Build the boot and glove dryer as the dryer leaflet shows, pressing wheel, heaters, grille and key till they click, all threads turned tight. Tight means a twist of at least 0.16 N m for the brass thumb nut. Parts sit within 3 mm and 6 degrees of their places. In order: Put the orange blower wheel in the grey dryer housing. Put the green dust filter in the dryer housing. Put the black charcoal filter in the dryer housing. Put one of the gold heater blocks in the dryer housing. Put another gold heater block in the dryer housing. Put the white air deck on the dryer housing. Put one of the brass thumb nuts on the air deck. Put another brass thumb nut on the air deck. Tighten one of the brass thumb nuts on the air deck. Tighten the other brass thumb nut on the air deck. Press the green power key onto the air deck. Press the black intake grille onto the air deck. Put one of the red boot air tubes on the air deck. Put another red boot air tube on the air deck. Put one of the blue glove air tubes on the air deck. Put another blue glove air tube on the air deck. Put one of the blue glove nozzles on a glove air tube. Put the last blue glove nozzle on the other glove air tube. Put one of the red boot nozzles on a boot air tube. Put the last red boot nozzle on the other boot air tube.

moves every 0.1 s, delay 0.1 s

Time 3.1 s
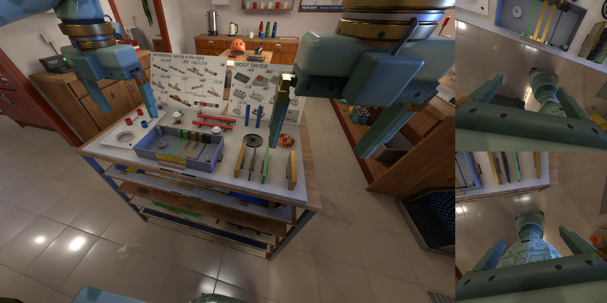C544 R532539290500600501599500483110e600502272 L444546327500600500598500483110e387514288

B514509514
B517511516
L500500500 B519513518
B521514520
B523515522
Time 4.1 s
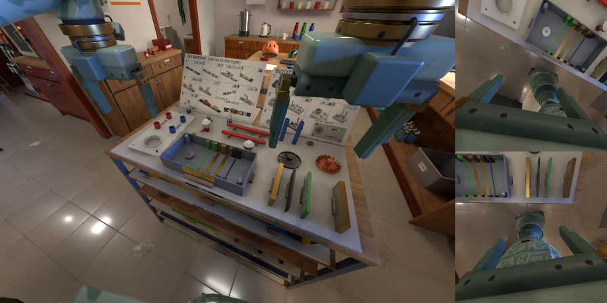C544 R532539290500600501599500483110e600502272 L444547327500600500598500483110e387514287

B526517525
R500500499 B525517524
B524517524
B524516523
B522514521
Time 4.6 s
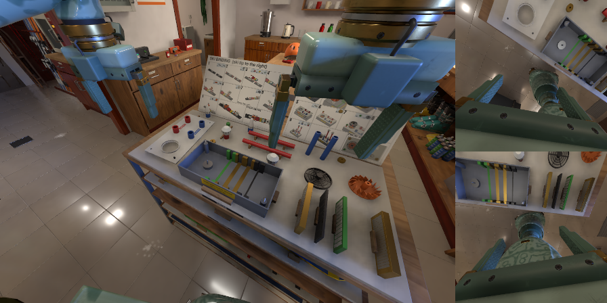C544 R532539290500600501599500483110e600502272 L445547327500600500598500483110e388514287

B520513519
B518512517
B516511515
B513509513
B511507510
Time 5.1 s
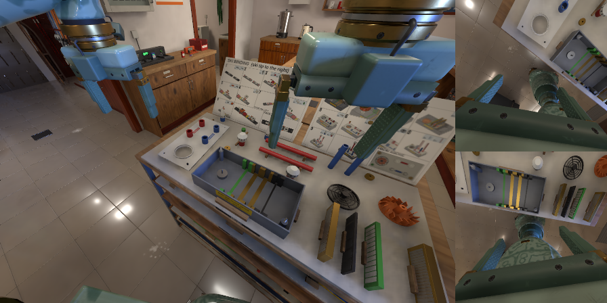C544 R532539290500600500599500483110e600502271 L445547327500600500598500483110e388514287

B508505507
B505503505
hold
hold
hold
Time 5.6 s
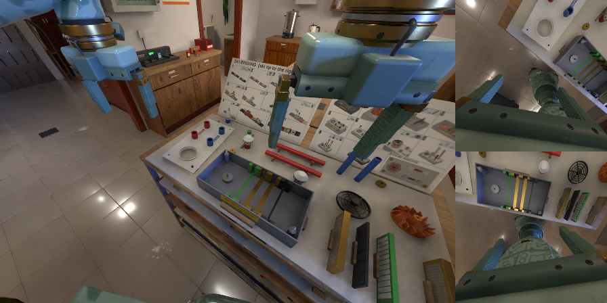C544 R532539290500600500599500483110e600502272 L444547327500600500598500483110e388514287

R507504500500503500460
R514509501500506500460
R523514500500509500460
R532518500500512500460
R539523501500515500470
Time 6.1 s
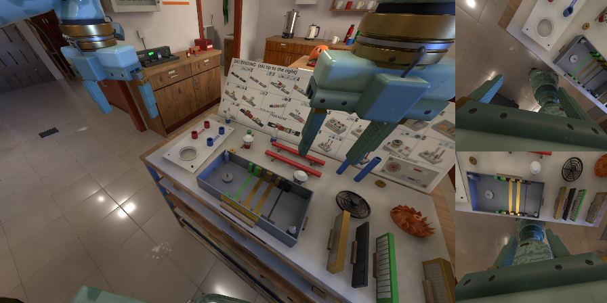C544 R542545291500600500595500470030e609507268 L444547327500600500598500483110e387514287

R542526502500517500500
R544526501500518500500
R544526501500518499500
R544527501500518499500
R544526501500518499500
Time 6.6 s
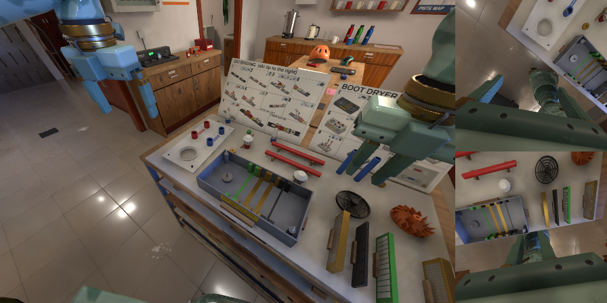C544 R566560292500600500580500439029e626520253 L444547327500600500598500483110e387514287

R545526501500518499500
R545526502500517500500
R544527502500518500500
R544526502500518499500
R544526502500518499500
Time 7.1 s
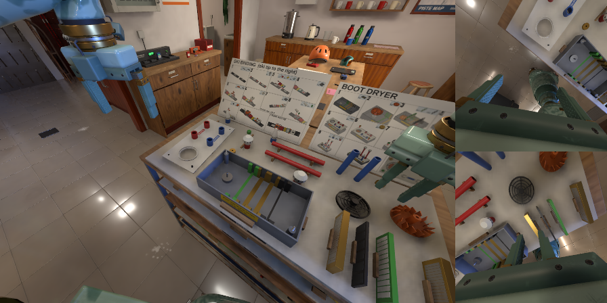C544 R591575293500600500554500416029e635531236 L444547327500600500598500483110e387514287

R545526503500518499500
R545526503501517499500
R545526503501517499500
R545526503500518499500
R545526503500518499500
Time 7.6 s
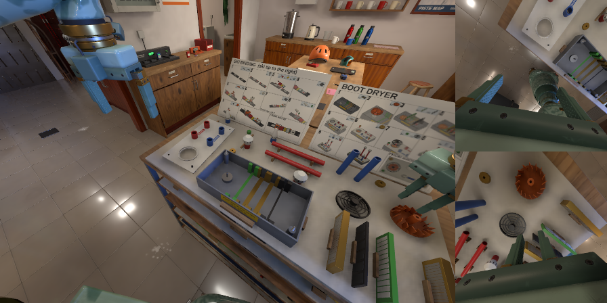C544 R617591294500600499523499403029e638538225 L444547327500600500598500483110e387514287

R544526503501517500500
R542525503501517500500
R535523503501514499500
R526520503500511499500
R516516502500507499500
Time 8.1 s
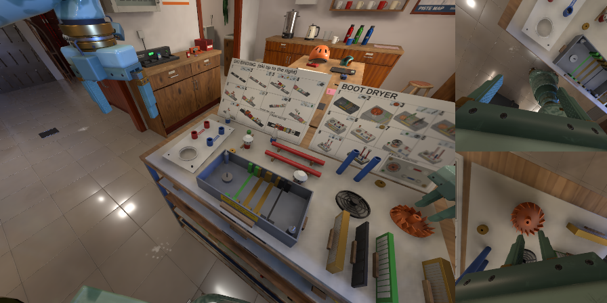C544 R637604295500600499494499400029e638541223 L444547327500600500598500483110e387514287

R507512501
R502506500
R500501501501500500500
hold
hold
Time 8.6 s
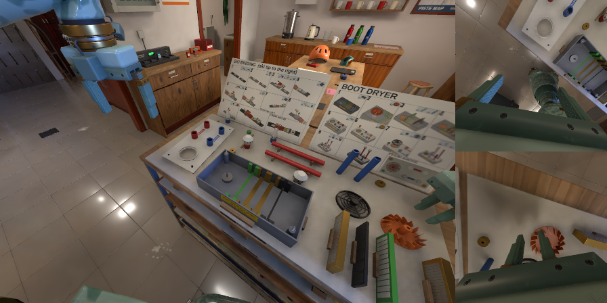C544 R639608296501600500492500400029e638542224 L444547327500600500598500483110e387514287

hold
hold
hold
R499499500
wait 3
R494498496
R488496492
R482494489
R478494487
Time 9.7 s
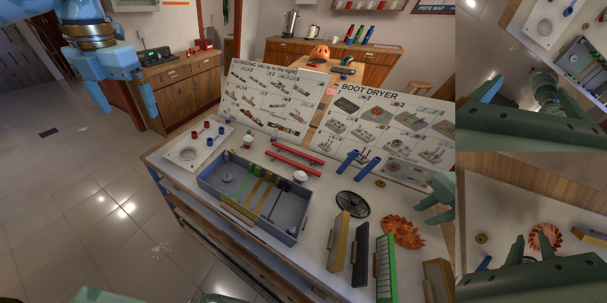C544 R636607294501600500492500400029e638542221 L444547327500600500598500483110e387514287

R478499487
R481507488
R489517493
R497523498
R500521500
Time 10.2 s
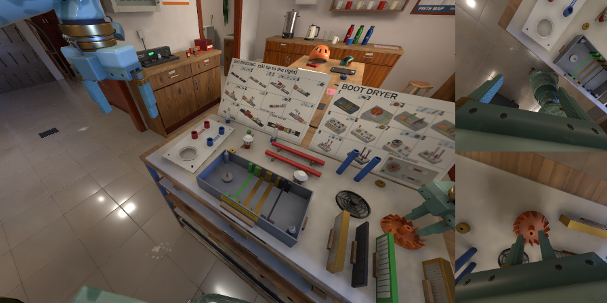C544 R627611289501600500492500400029e638543218 L444547327500600500598500483110e387514288

R500516500
R500512499
R500509499
R500506499
hold
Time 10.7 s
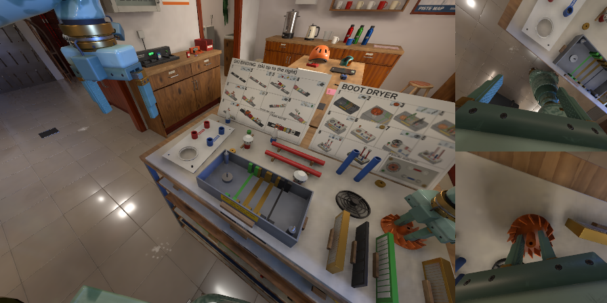C544 R627619288501600500492500400029e638544219 L444547327500600500598500483110e387514287

hold
R500499500
R500499500500500500471
hold
hold
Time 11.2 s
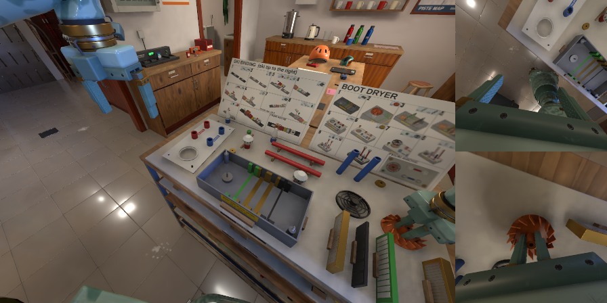C544 R627619288501600500492500400017e638544219 L444547327500600500598500483110e387514287

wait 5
R500498500
R500492500
R500484500
R499474499
R497466500500499500500
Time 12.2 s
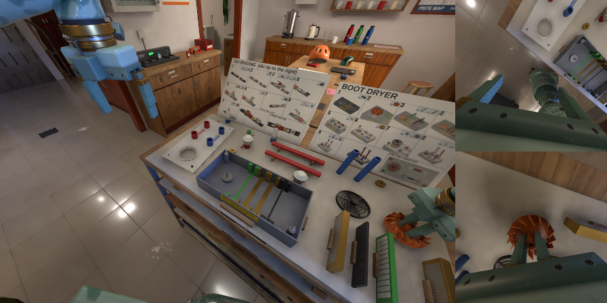C544 R627612289501600500492500400017e638543218 L444547327500600500598500483110e387514287

R485464505500496500500
R471467510499493500500
R459479515499491500500e499492527
R452492517500489500500e497491533
R449498517500488500500
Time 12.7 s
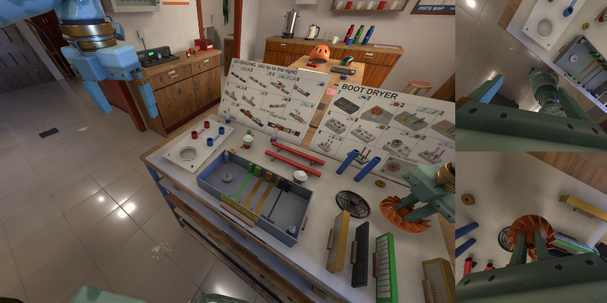C544 R609598295501600500506500400017e638539228 L444547327500600500598500483110e387514287

R449500518500488501500
R450500518500488501500
R450500518500488501500
R449500518500488501500
R449500518501488501500
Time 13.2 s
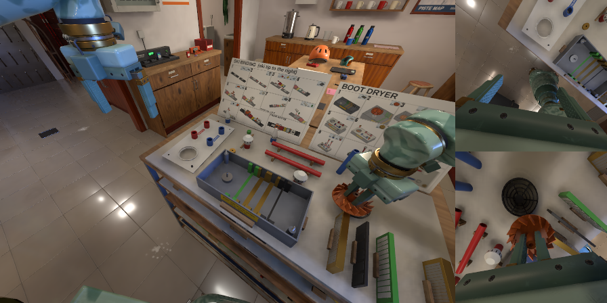C544 R581598305501600499529499404017e630538252 L444546327500600500598500483110e387514287

R449499518501488501500
R450499518500487501500
R450500518500487501500
R449500518501488501500
R449499518501488501500
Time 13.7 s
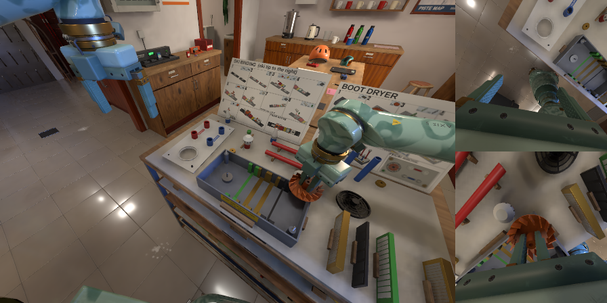C544 R553598315501600500551500414017e613537275 L444546327500600500598500483110e387514287

R450499519500488501500
R450499519500488501500
R450499519501488501500
R450499519501488500500
R450500519501488500500
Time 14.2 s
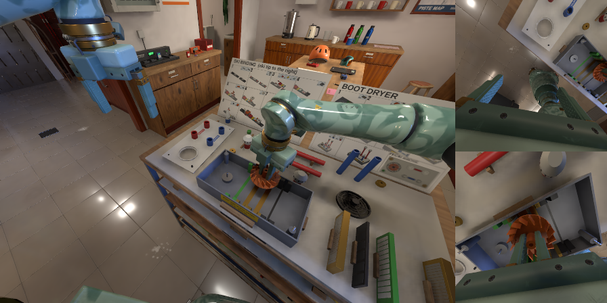C544 R524598325501600500570499428017e587536290 L444546327500600500598500483110e387514287

R450501518501488501500
R453502518501489501500
R462507515501491501500
R472512511501494501500
R485514506501497501500
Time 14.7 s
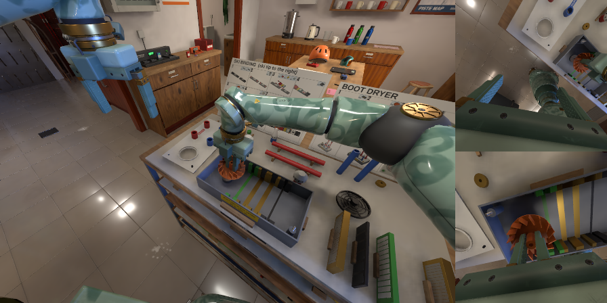C544 R501601333500600500582500442017e563538295 L444546327500600500598500483110e388514287

R496514503
R501509501
R501502500500500500500
hold
hold
R501501500
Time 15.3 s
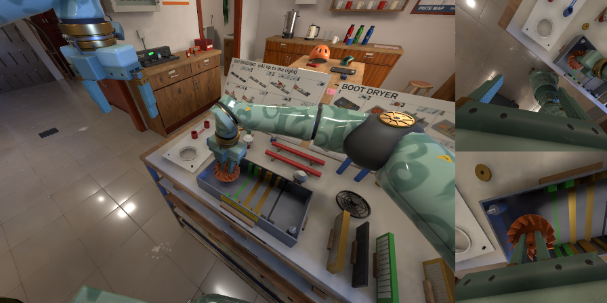C544 R500605334500600500582500443017e561540295 L444546327500600500598500483110e388514287

R501503500
R501505500
R501505500501500499500
R501505500
R500504500
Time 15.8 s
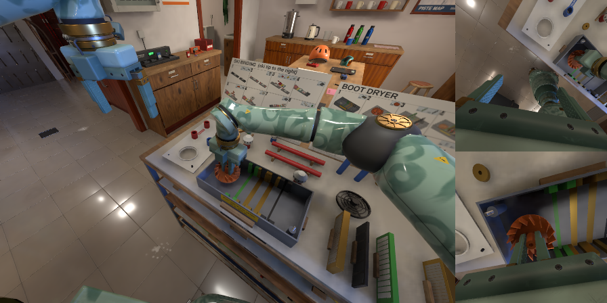C544 R501608334501600501582500443017e561542295 L444546327500600500598500483110e387514287

R500504500
R500505499e500507500
R500505499
R501505500
R501505500
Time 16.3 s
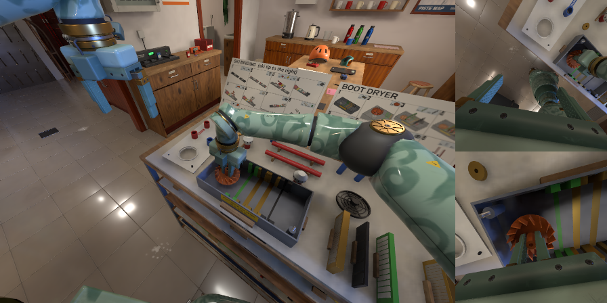C544 R501611334501600501582500443017e561545295 L444546327500600500598500483110e387514287

R500505499
R500505499
R500505500
R500504500
hold
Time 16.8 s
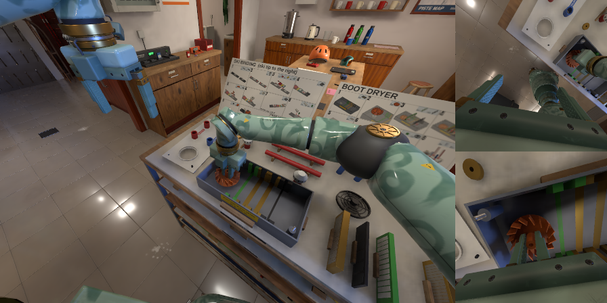C544 R501613335501600501582500443017e560546295 L444546327500600500598500483110e387514288

hold
R500505500
R500507500
R500509500
R500511500
R500512500
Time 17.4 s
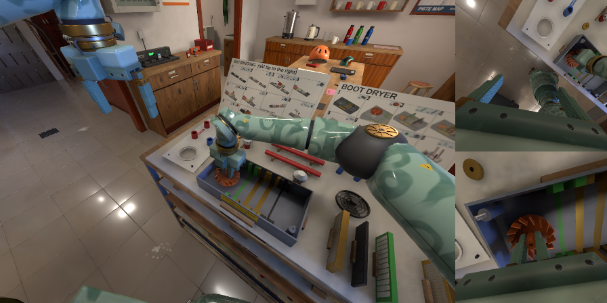C544 R500613335501600501582500443017e560546296 L444546327500600501598500483110e387514288

R501512500
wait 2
R501509500
R501506500
R500504500
R500502500
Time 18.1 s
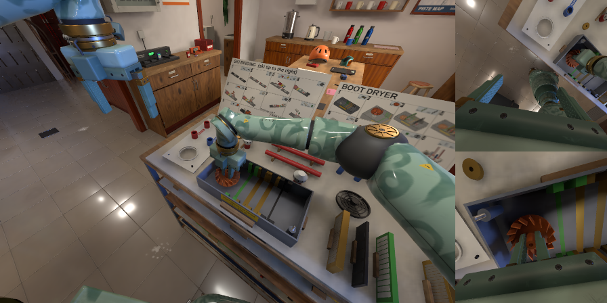C544 R501613335501600501582500443017e560546295 L444546327500600500598500483110e387514288

R500501500
hold
hold
R500500500
R500499500
hold
R500498500
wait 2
R500499500500499500511
hold
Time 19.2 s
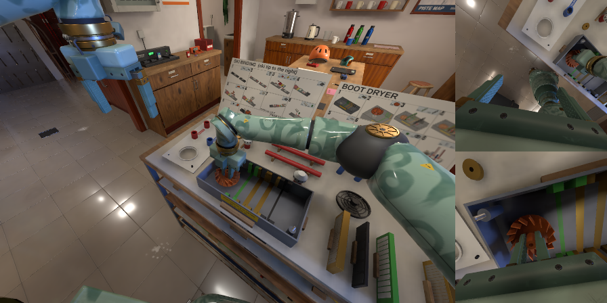C544 R501613335501600502582500443028e560546295 L444546327500600500598500483110e387514287

hold
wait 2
R501499499
R501493499
R500485499
R501476498
